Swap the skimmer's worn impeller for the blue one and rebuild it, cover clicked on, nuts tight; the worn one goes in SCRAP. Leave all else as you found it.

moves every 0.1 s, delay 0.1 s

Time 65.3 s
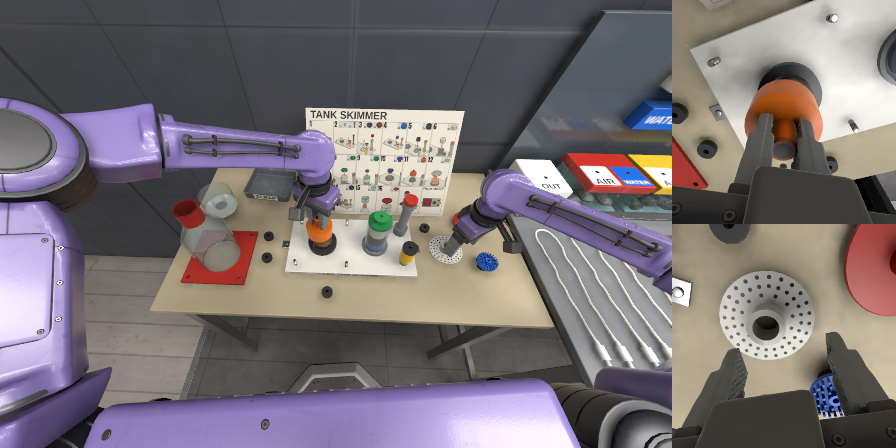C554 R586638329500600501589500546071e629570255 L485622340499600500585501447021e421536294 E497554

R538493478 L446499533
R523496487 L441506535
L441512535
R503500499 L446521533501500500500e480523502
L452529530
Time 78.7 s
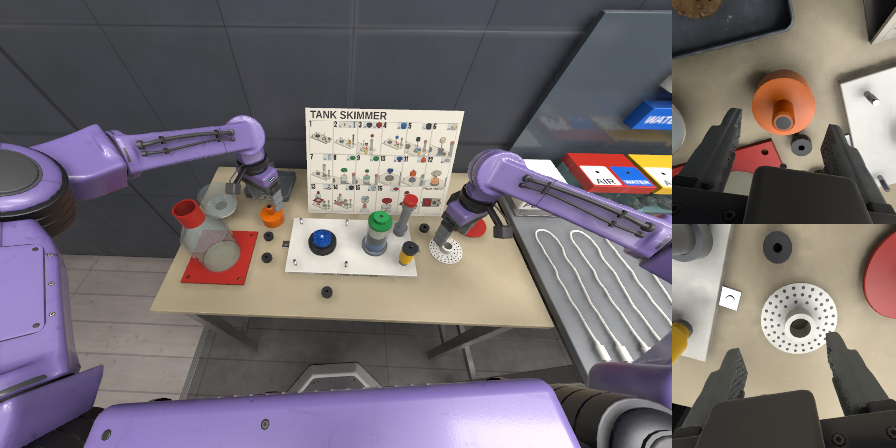C554 R574633334500600500589501546071e625568268 L450630363500600500584500446071e407548295 E497554

hold
hold
hold
R500502500500500500479 L500502499500500500472
R500510501 L500510499
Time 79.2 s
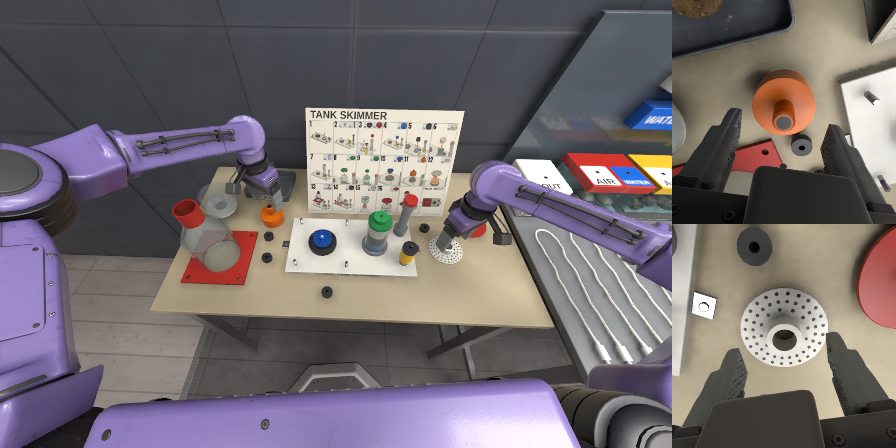C554 R576637334500600500589500546065e625569267 L450630363500600500584500446062e407548295 E497554

R500520501 L500520499
R500526501 L499527499
R499526500 L499527500499500500500
R499517500 L500518500
R500508500501501500500 L500508500
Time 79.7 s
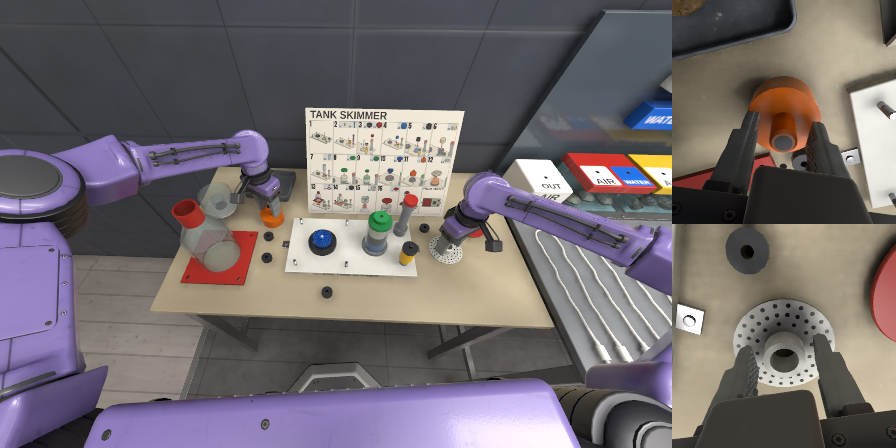C554 R576647334500600499589500546050e624571269 L450640362500600499584499446043e409552296 E497554

hold
hold
hold
L500500500500500500460
L500500500500500500460
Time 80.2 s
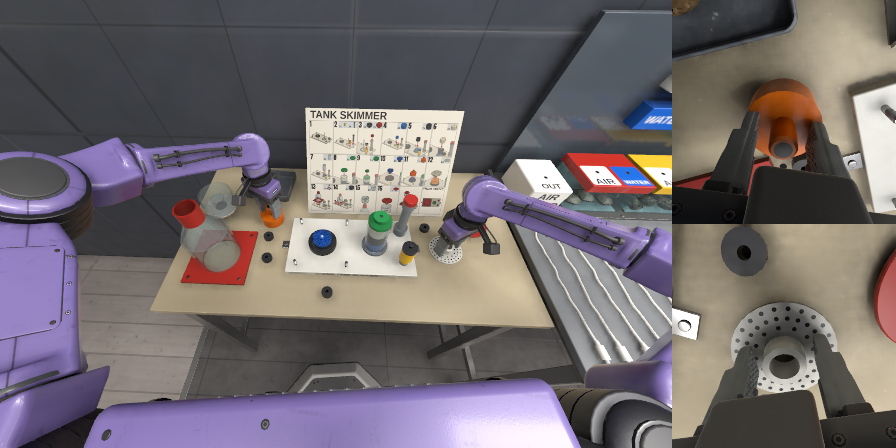C554 R576647335500600500589500546050e625571269 L450640362500600499584500446028e409552297 E497554

L500500500500500500472
R500500499
L500498500e498501499
L501487499e497497498
L504474498
L513464492
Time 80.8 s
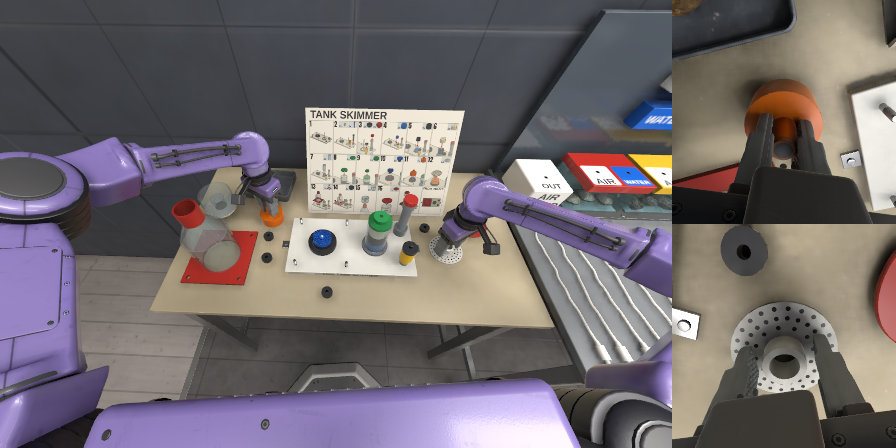C554 R576647334500600500589500546050e625571269 L450636362500600500584500446021e408551296 E497554

L523462485
L537467476
L546475471e513478496
L553485467e517483499
L555491466e522485501
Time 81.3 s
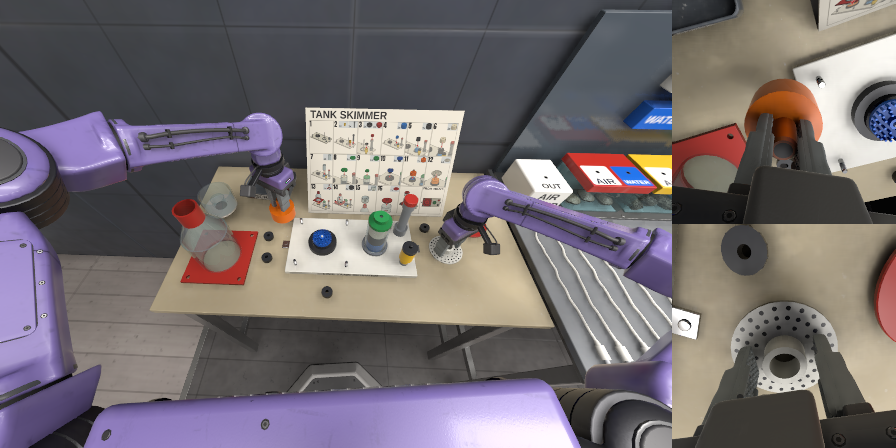C554 R576647335500600500589500546050e625571269 L466623352500600500584500446021e412540294 E497554

L555496466e525488503
Re499504499 L552500468
L543502473
L532503479
L518502488
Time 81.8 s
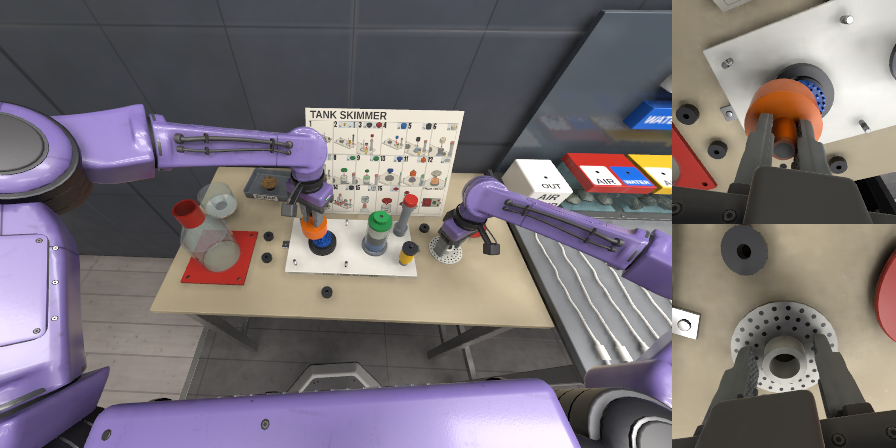C554 R576647335500600500589500546050e624572269 L486623339500600500584500446021e422536295 E497554

L508501495
hold
hold
hold
L500507500
L500516500
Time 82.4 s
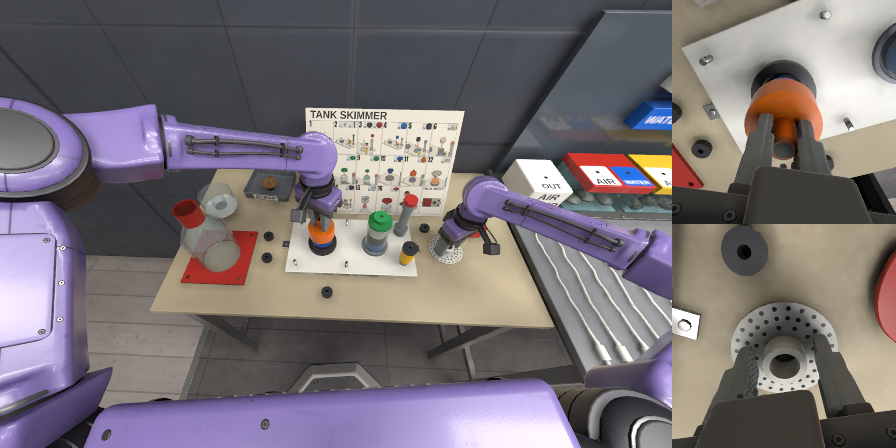C554 R576647334500600500589500546050e625572269 L489623338500600500584500446021e424536295 E497554

L499523500
L499524500
L499523500
L500521499
L500515500e500510504
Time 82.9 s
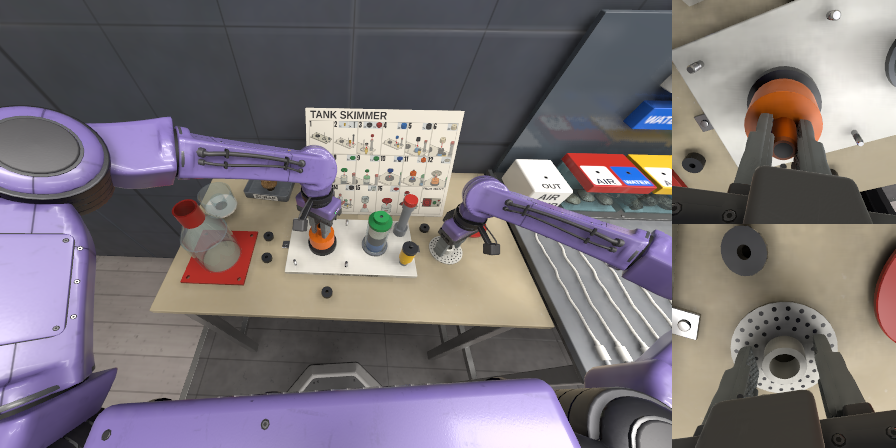C554 R576647334500600500589500546050e625572269 L489633338500600499584500446021e426540297 E497554

L500510500
L500506500
L500501500
L500500500
hold
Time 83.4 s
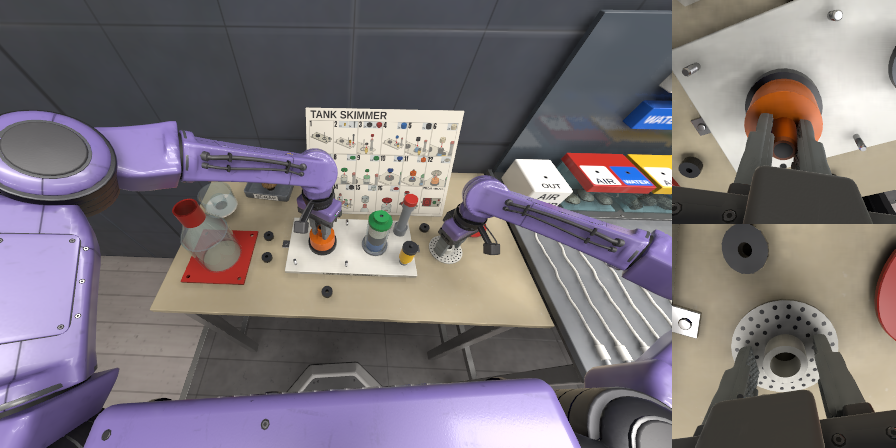C554 R576647335500600500589500546050e625572269 L489633338500600500584500446021e425540297 E497554

hold
R500500500500500500475 L500500500499500500540
L500500500499500500540
L500500500499500500529
R500500500
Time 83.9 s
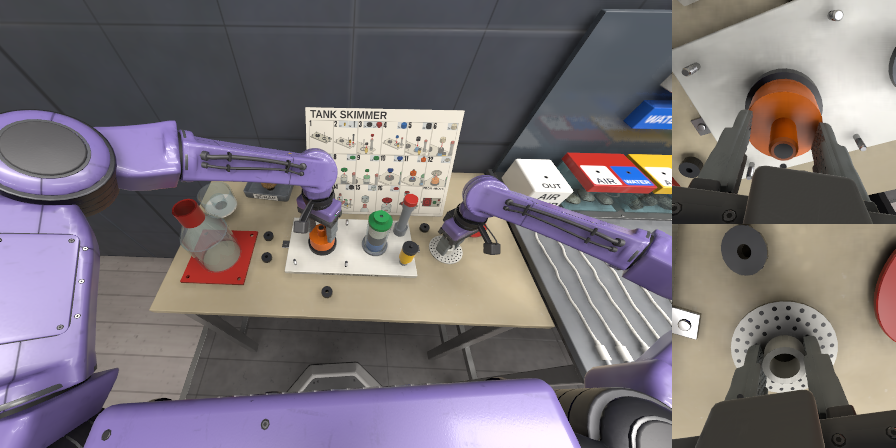C554 R576647335500600500589500546034e625572269 L489633338500600499584500446061e425540297 E497554

hold
hold
R500498500 L500498500
R499486500 L500486500
R498470498 L499471500
R493453493 L493454501e488480488
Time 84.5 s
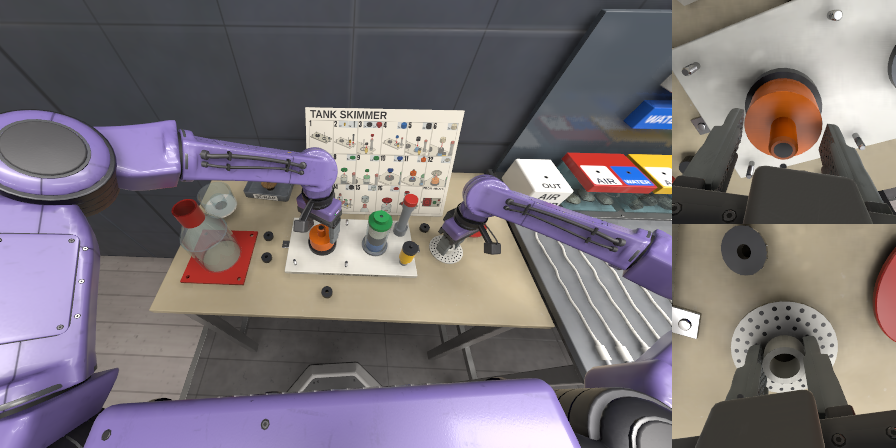C554 R576644334500600500589500546034e625571268 L489630338500600499584499446068e425538296 E497554

R487443486 L485445502e482478484
R477442478 L468443506e472479481
R468446472 L454447509e465482477
R458455467 L440455510500500500500e458487475
R451464464 L432462507e454493473
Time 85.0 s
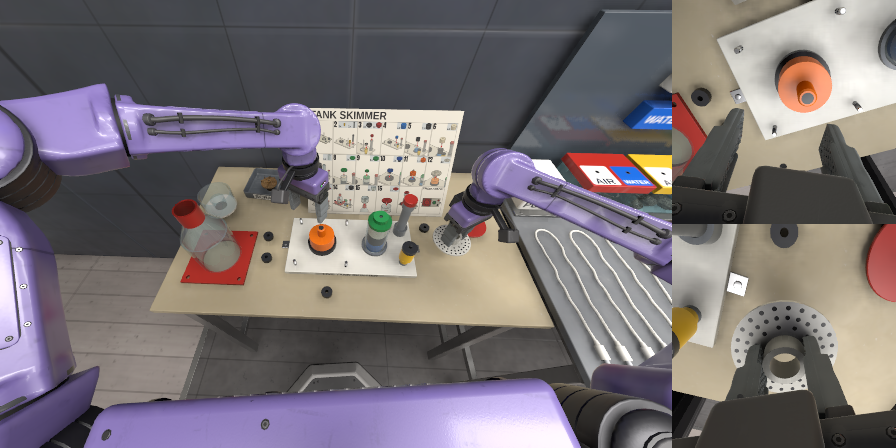C554 R566619325500600501589500545034e626565266 L474606341500600499584499446068e412530288 E497554

R444474465 L427470502e452497470
R439481468 L425475497e452501467
R434489475 L424481491e452504464
R431495482 L424484485500500501500e453508460
R430501493 L426488479e454512457
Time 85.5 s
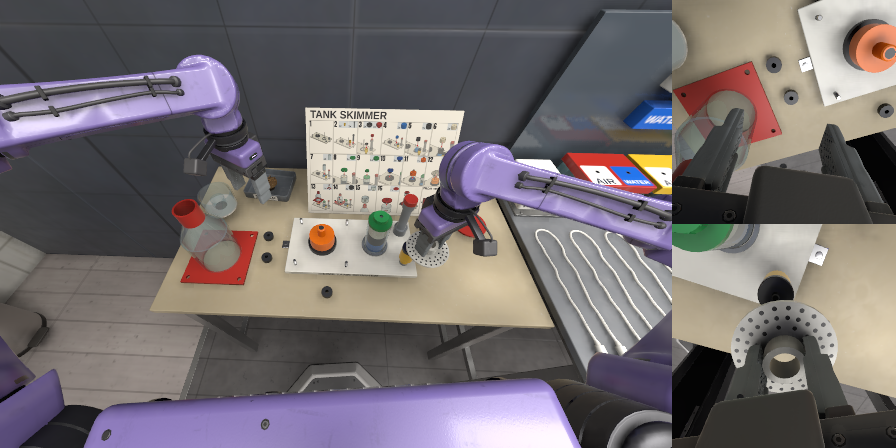C554 R542612314501600501589499546034e616557280 L445595340501600500584499446068e391530273 E497554

R429506502 L431491476e458516457
R431509514 L443494477
R433512523e439499543 L457497480
R437515532e439507537 L476499488
R441516538e440512531 L490500494
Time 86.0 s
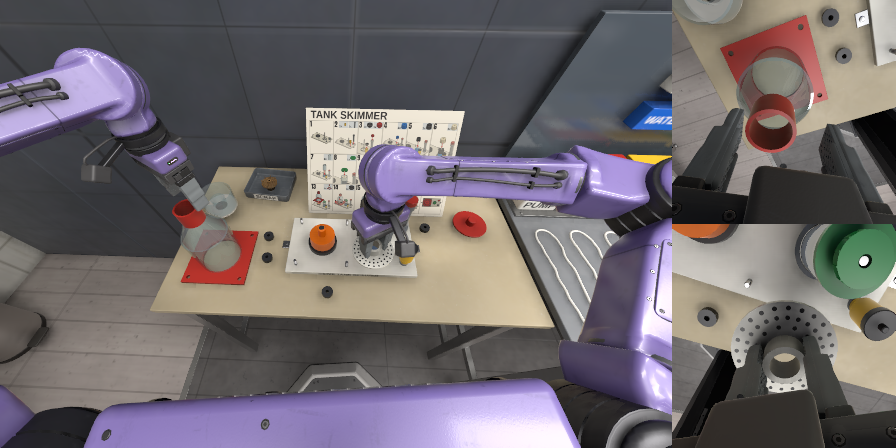C554 R513615318501600500589499546034e592554301 L420591331501600500584500446068e377537258 E497554

R446516543e443512524
R451516544e448514518
R460514538e455514513
R470511530
R483506518 L500500500
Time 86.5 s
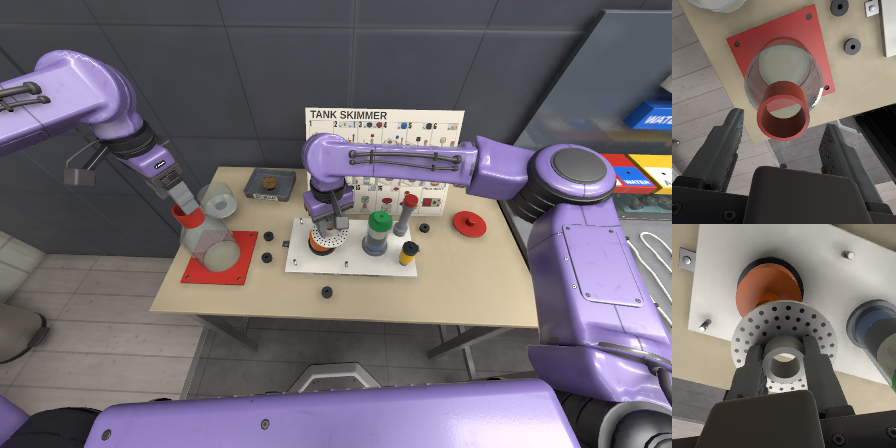C554 R492621335501600499589500546034e569559309 L418591330500600500584500446068e377537257 E497554

R493503509
hold
hold
hold
R499507500500499500500 L500513500
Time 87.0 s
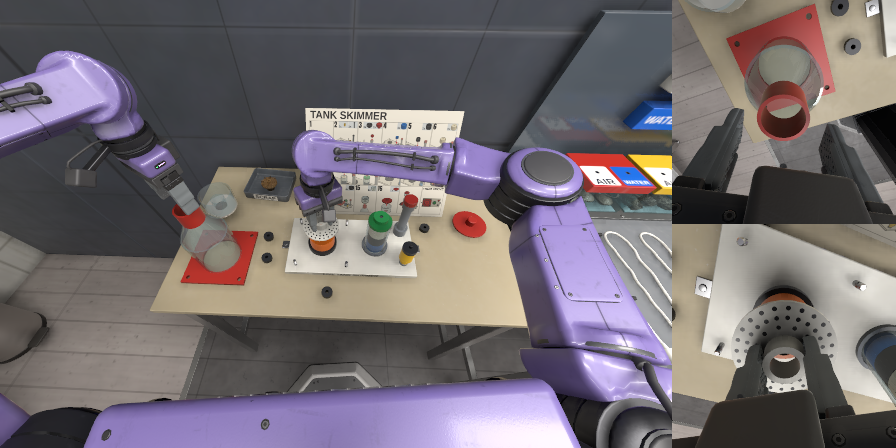C554 R489622338500600500589500546034e567560309 L418591330500600500584500446068e376537257 E497554

R500514500 L500525500501500499500
R500519500 L500534500
R500519500e501513501 L500532500
R500519500 L500522499
R500518500
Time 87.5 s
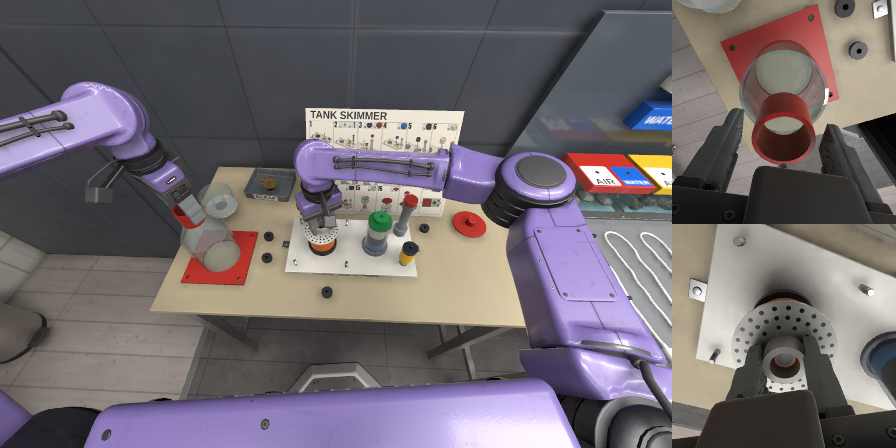C554 R489629338500600500589500546034e567565310 L418602330501600500584500446068e375541258 E497554

R500512500 L500502500
hold
hold
hold
hold
R500500501
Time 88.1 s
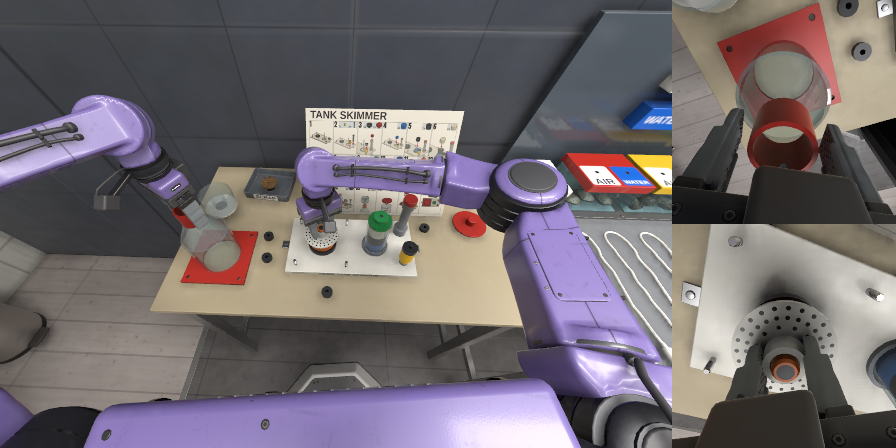C554 R488631339500600500589500546034e567565310 L418604330501600500584500446068e374541258 E497554

hold
hold
hold
R500500500
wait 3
R500500500500500500510 L500500500500500500460
L500500500500500500460
L500500500500500500460
L500500500500500500490
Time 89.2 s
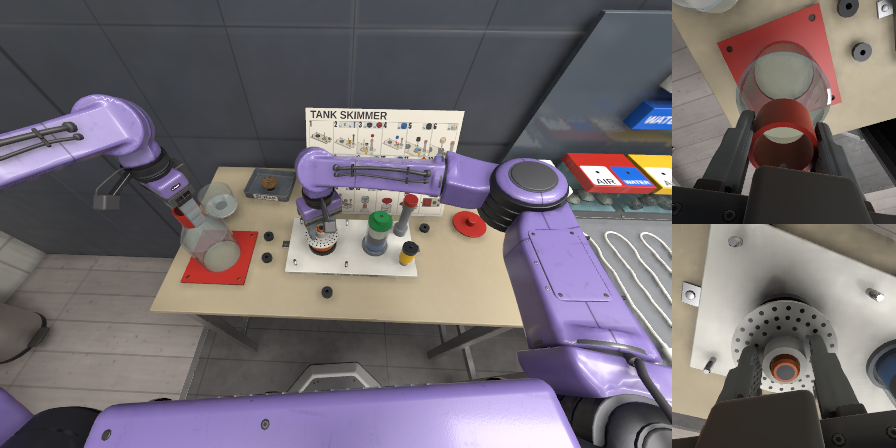C554 R489632338500600500589500546044e567565310 L418604330501600500584500446050e375541258 E497554

L500500500500500500490
R500494500 L500491500500500500490
R500484500 L501477500
R502478498 L507458501
R506478493 L516444501
R516485484e520492496 L530440503e522470506
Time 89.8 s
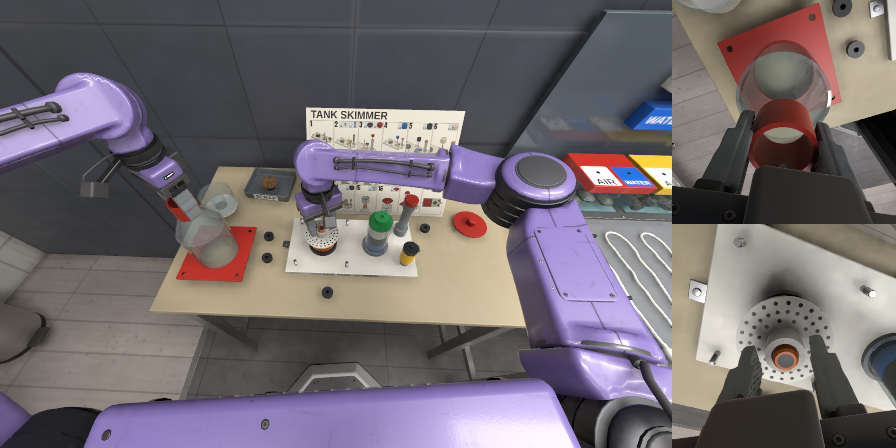C554 R489625338500600500589500546044e568561309 L420592330501600499584499446050e378536258 E497554

R528493474e533495493 L543445505e529468512
R539502465e545498490 L556457507e534469518
R547508458e552499485 L564469508501501500500e539471522
R551513453e554502481 L569480507e542475524
R551516451e554505477 L570489507e545480526
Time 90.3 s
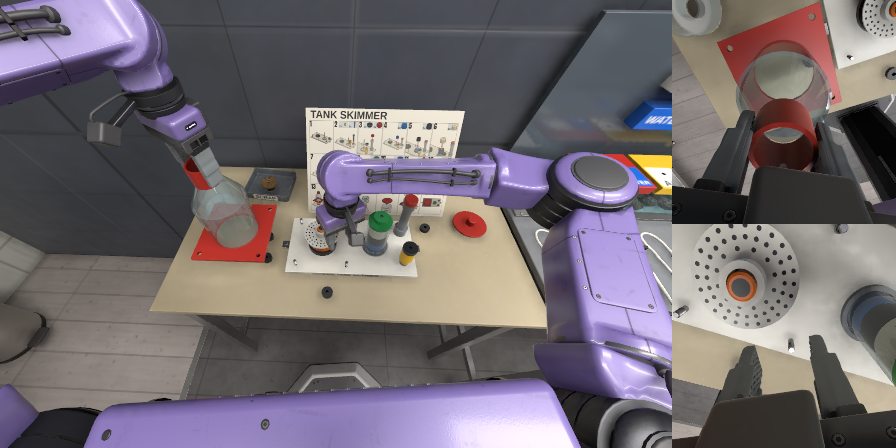C554 R505626323500600501589500546044e587560304 L444575333501600500584499446050e393522266 E497554

R550517451e551507474 L571496508e547484527
R548518453e548509471 L571501508e549489527
R542516459e541509472 L571506508e550493526
R533513468e532508476 L569509508e550498525
R521509479 L560510507
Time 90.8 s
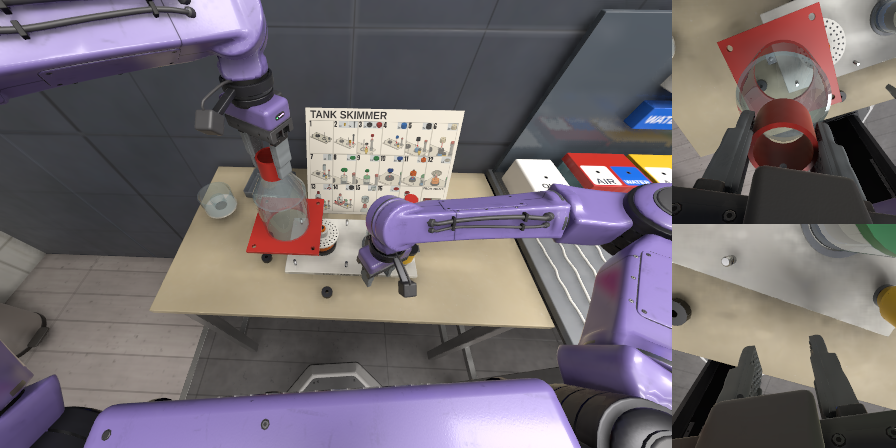C554 R524633304499600501589500546044e606564292 L475575337501600500584500446050e414518277 E497554

R510505489 L548509506
L530507504
L514503502
hold
hold
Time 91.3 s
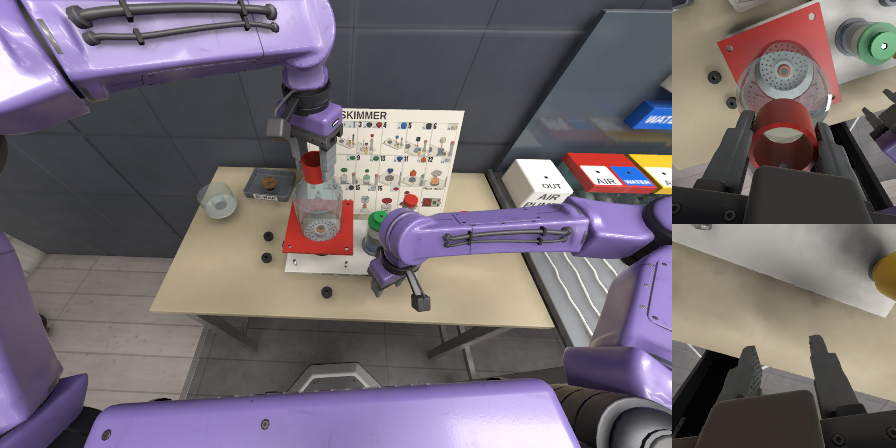C554 R527634301500600500589500546044e609564290 L488578338501600500584500446050e425518282 E497554

hold
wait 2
L500500500
L501502500
L501510500
L500517500
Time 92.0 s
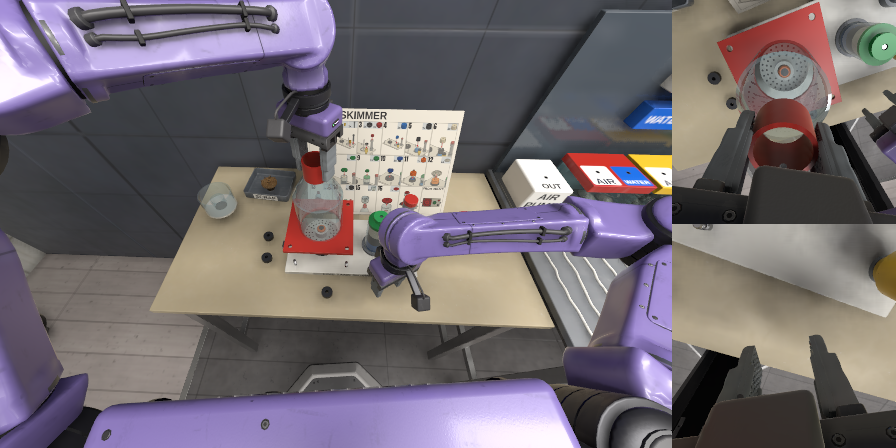C554 R527634302500600500589500546044e609564290 L489580338501600501584500446050e425519282 E497554

L500523500
L499524500
L500524499e497508507
L500521499
L500513499
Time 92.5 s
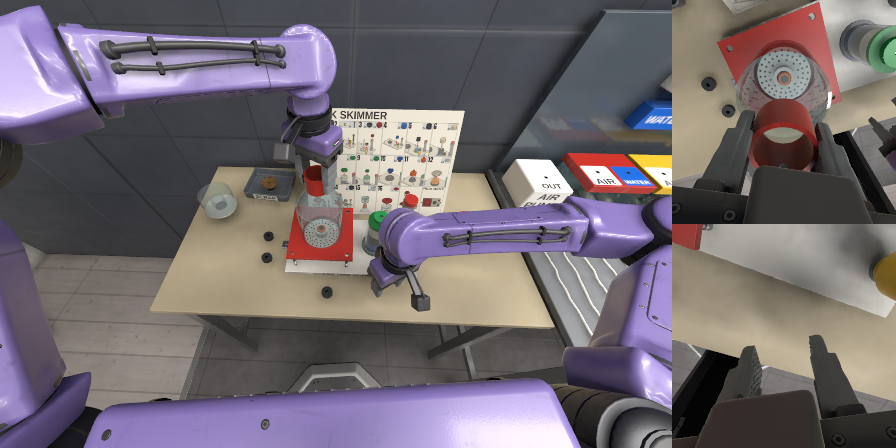C554 R527634302500600500589500546044e609564290 L489591338501600501584500446050e424522285 E497554

hold
L500500500
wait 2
L500499500
L500502499
L500504499
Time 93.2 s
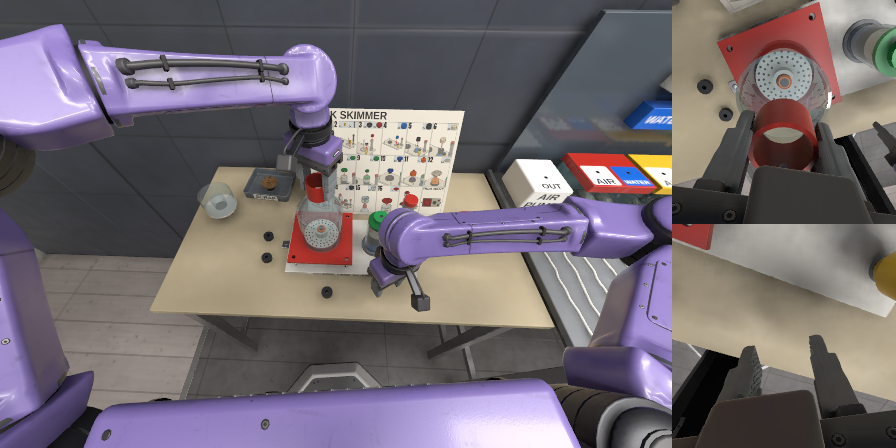C554 R527634302500600500589500546044e609564290 L489593338501600500584500446050e424522285 E497554

L500505499
L500505500
L500506500
L500507500
L500499500500500500500
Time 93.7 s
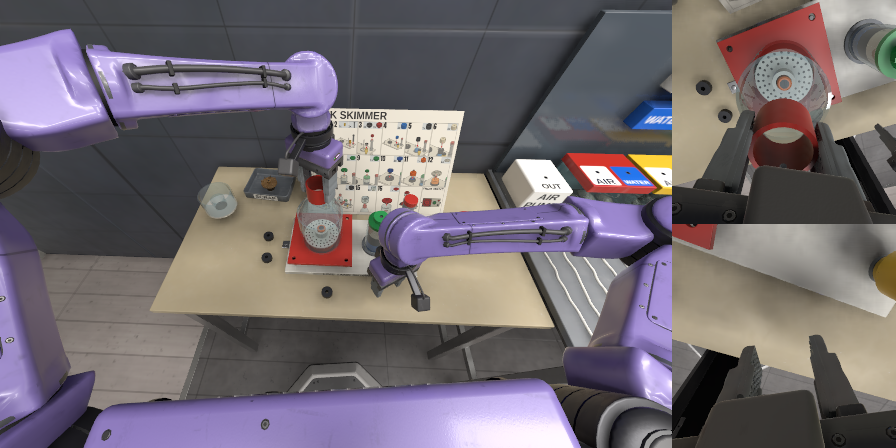C554 R527634302500600500589500546044e609564290 L489594339500600500584500446050e425523286 E497554

L499499500
hold
hold
L500497499501500500500
hold
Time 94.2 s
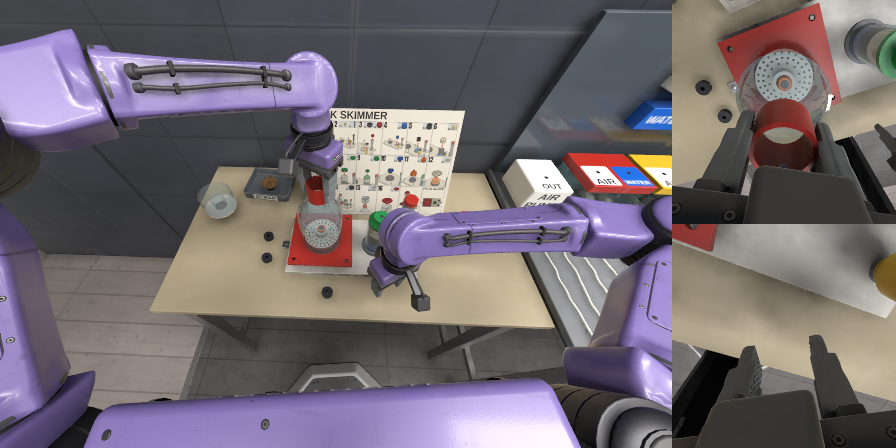C554 R527634302500600500589500546044e609564290 L489595338500600500584500446050e425523286 E497554

hold
L499495500
L499490499500500499500
L500488499
hold
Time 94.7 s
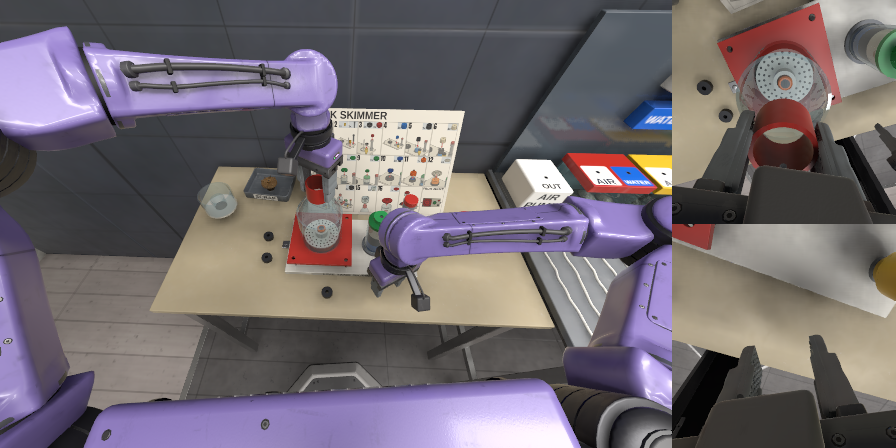C554 R527634302500600500589500546044e609564290 L488592338501600500584499446050e424522285 E497554

hold
hold
hold
L500500499
L500502499
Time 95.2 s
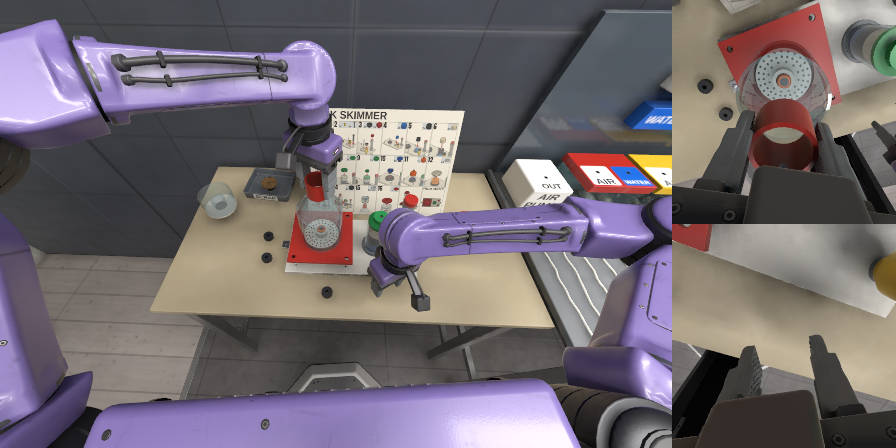C554 R527634302500600500589500546044e609564290 L489592338501600500584499446050e424522285 E497554

L500504499
L500505500500499501500
L500506500
L500506500
L500506499
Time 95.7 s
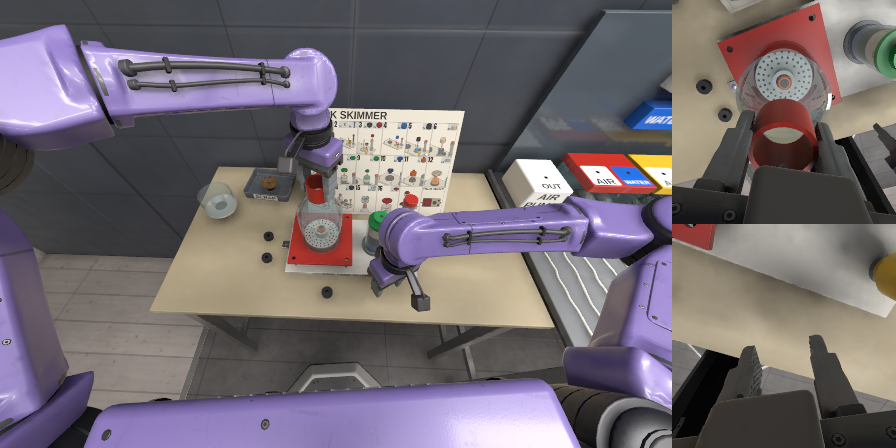C554 R527634302500600500589500546044e609564290 L489594338500600501584500446050e425522285 E497554

L500506499
L500509499
L500497501
hold
hold
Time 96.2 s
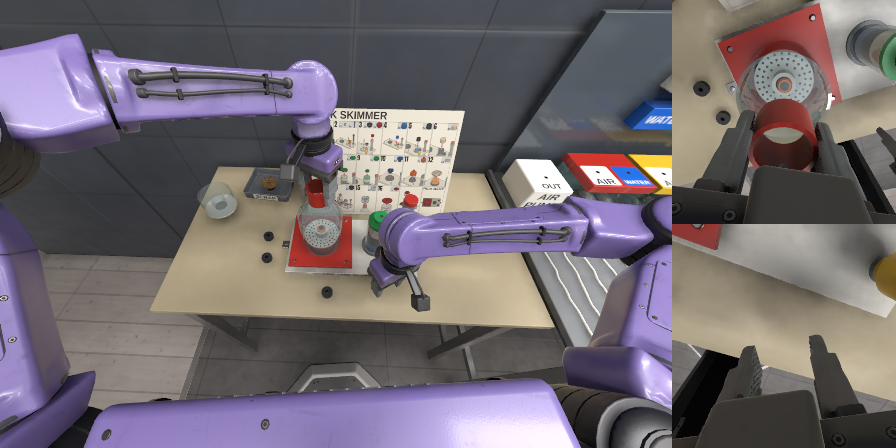C554 R527634301500600500589500546044e609564290 L488596338500600500584500446050e425522285 E497554

hold
hold
hold
R487502500503503502500 L500499499501500500500
R472504500506506503500
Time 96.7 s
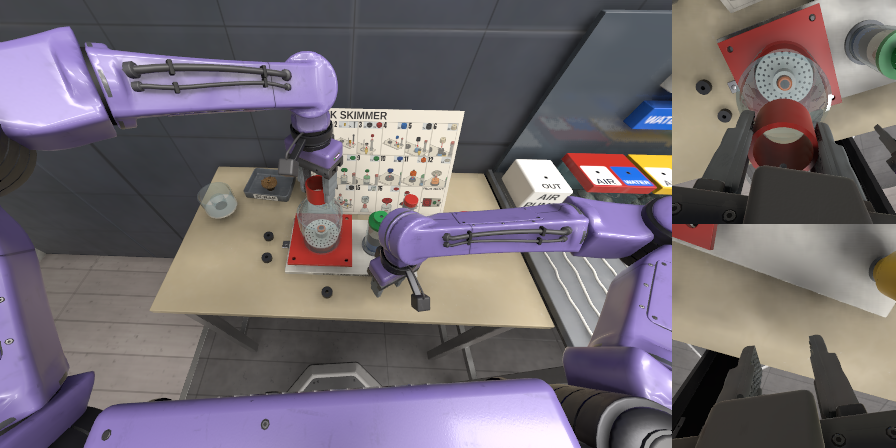C554 R526634302499600501589500546044e608564290 L488594338500600500584500446050e425522285 E497554

R454507501511510505500e462500529
R442508502514512505500e450501535 L499498500
R437509502515514506500e437501535
R438509502515513506500e434500531
R448507501513511505500e440498522
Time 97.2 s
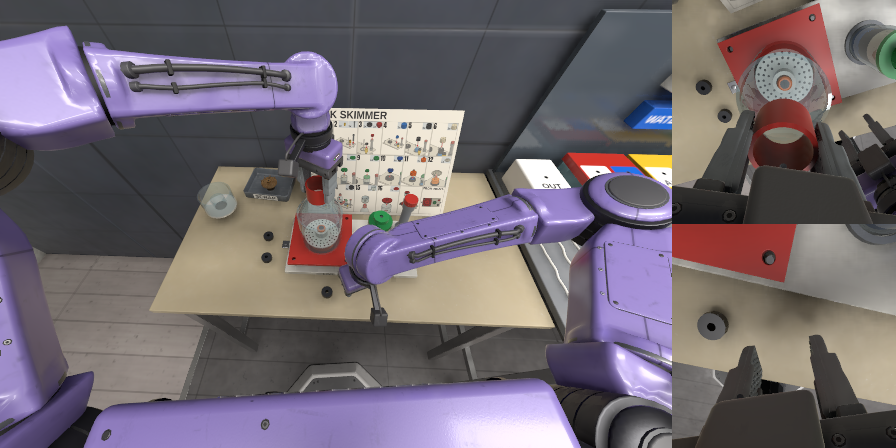C554 R505637302495598518595499531044e586563305 L489594338500600501584500446050e425521285 E497554

R460505500510508504500e452499514
R477503500506505503500e473500507
Re488500502
hold
hold
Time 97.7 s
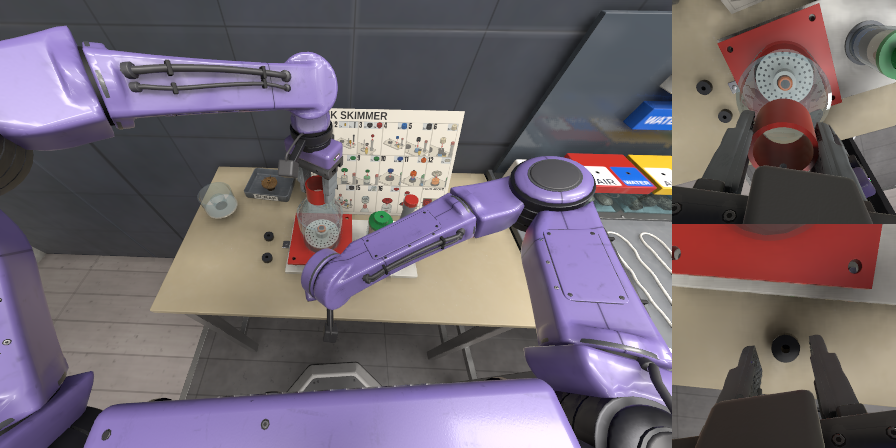C554 R492639303493595530598500522044e574563308 L489594338500600501584500446050e425522285 E497554

hold
L500496500
L501495499
hold
L501498499
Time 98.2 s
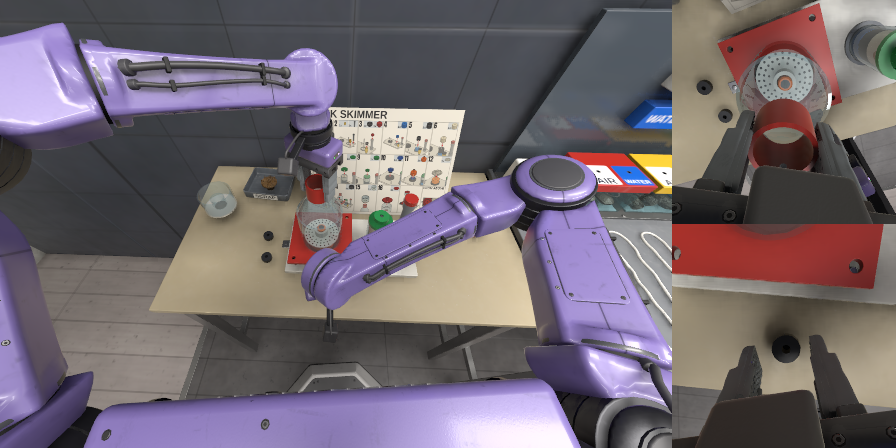C554 R492639303493595530598500522044e574563308 L489593338500600501584500446050e425521284 E497554

hold
hold
L500499499
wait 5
L500498499
hold
hold
hold
L500499499
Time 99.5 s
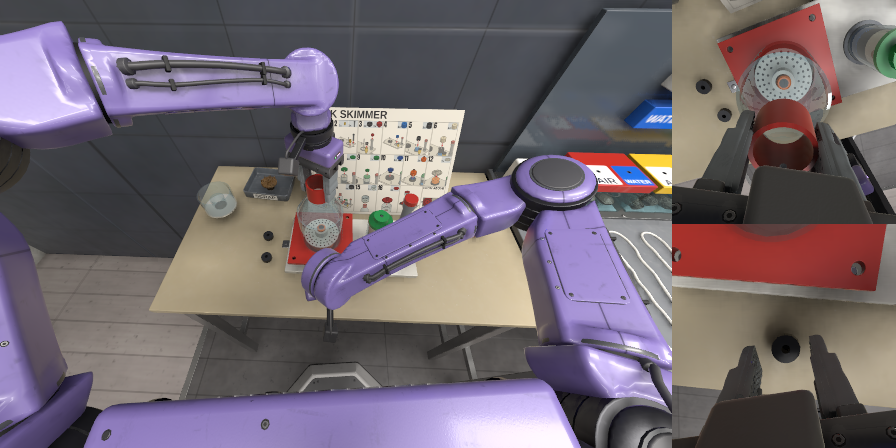C554 R492639303493595530598500522044e574563308 L489593338500600501584500446050e425521284 E497554

L500501499
L500503499
L500505499
L500505499
L500505499
L500505500
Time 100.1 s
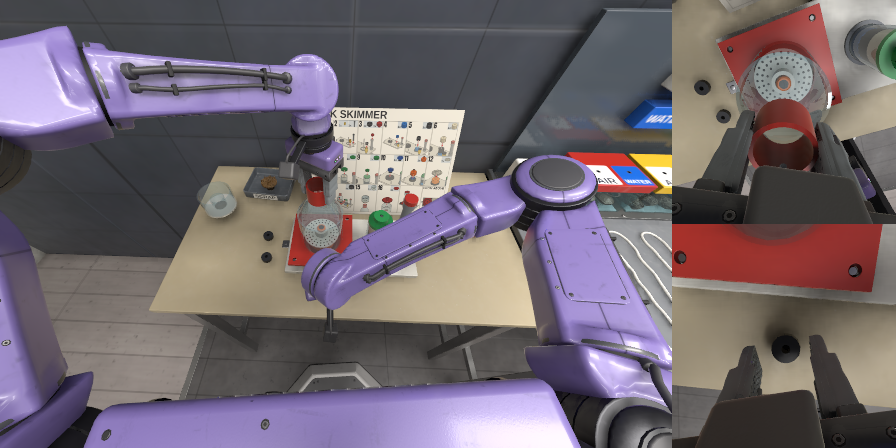C554 R492639303493595530598500522044e574563308 L489596338500600501584500446050e425522285 E497554

L500506500
L500506500
L500506499
L500505499
L500505499
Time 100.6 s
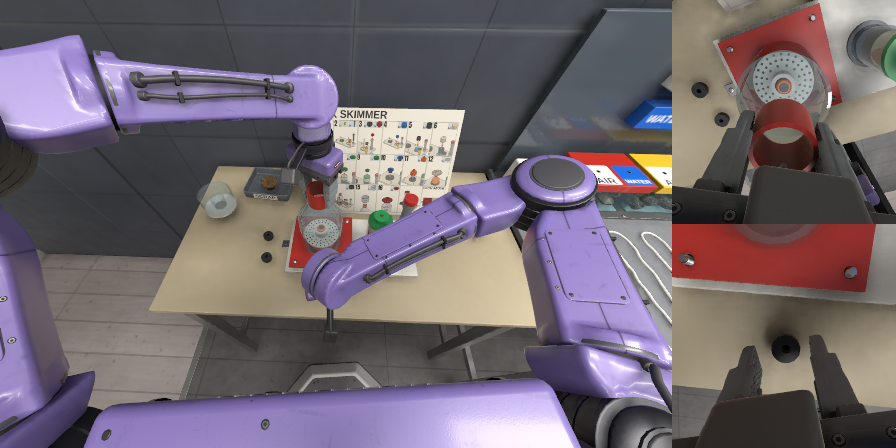C554 R492639303493595530598500522044e574563308 L489598338500600501584500446050e425522285 E497554

L500505499
hold
hold
L500502499
hold
hold
L500499500500500500500
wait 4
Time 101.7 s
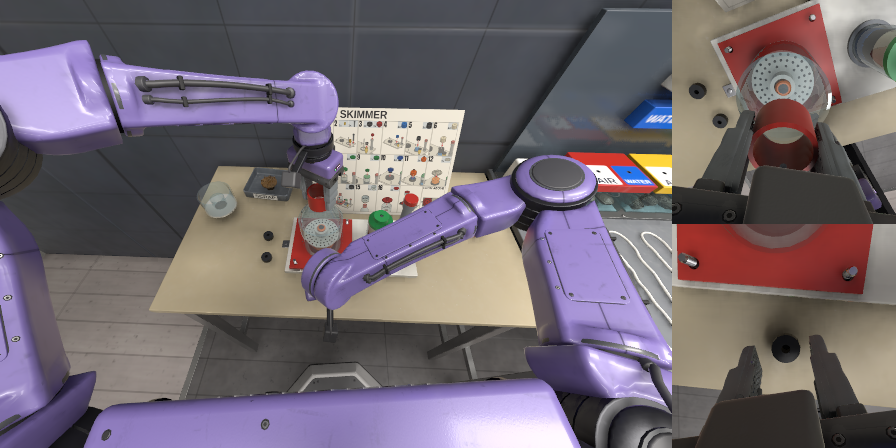C554 R492639303493595530598500522044e574563308 L489600338500600501584500446050e426523286 E497554

hold
hold
hold
L500500500500500500518
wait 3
L500498499
L500488499
L499477499
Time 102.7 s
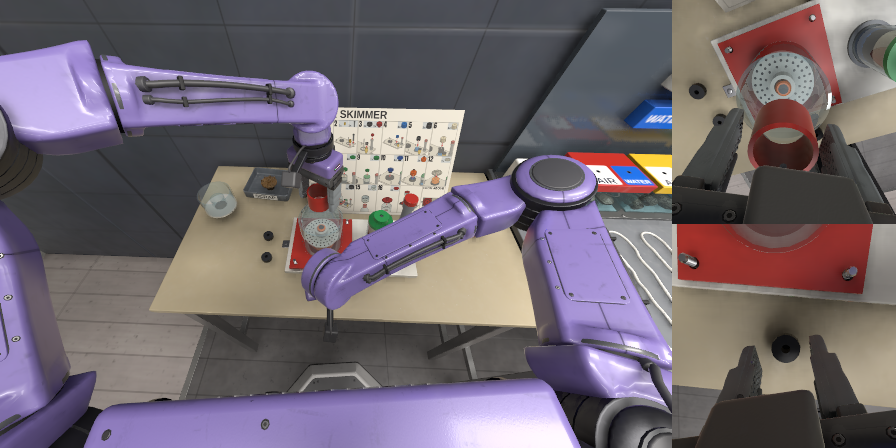C554 R492639303493595530598500522044e574563308 L489599338500600501584500446068e426522286 E497554

L497466498501501500500
L493464496501504499500
L483473493503512498500e474495487
L471488490504520496500e457503487
R499500500 L460507490506527495500e442514489
